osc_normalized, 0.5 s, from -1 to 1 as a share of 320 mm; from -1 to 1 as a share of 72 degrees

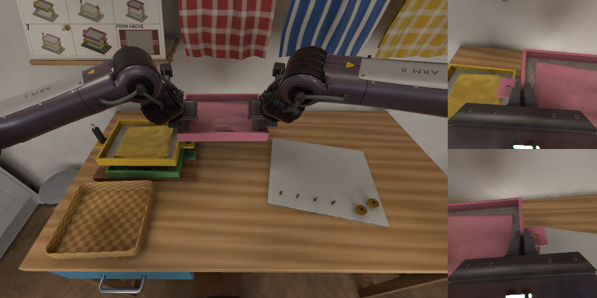R 626 -119 227, 74 1 -67, 1 -100 0, 8. L 624 125 227, 75 1 -67, 1 -100 -1, 8. Base. Head 0 47. Camera 137 0 594, 68 0 -73, 0 -100 0

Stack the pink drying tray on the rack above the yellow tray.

[0.000, 0.004, 0.000, 0.000, 0.000, 0.000, 1.00, 0.000, 0.004, -0.001, 0.000, 0.000, 0.000, 1.00, -0.070, 0.442, 0.001, 0.000, 0.000]
